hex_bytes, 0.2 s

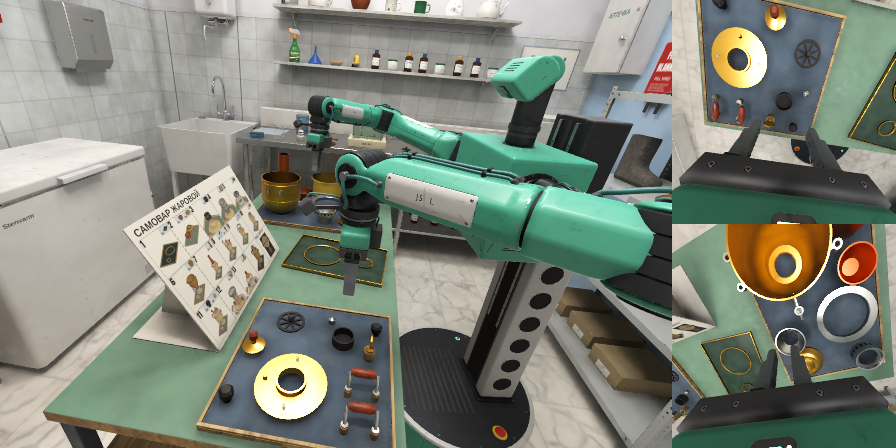R -47 326 1108, -3 100 -9, 31 10 95, 20. L 56 355 495, 0 100 0, 13 0 99, 66. Base. Camera 541, 3 44 90, 100 -8 0

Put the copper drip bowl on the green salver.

93CA6F84D841806913D1480380A95C800800800655800800800
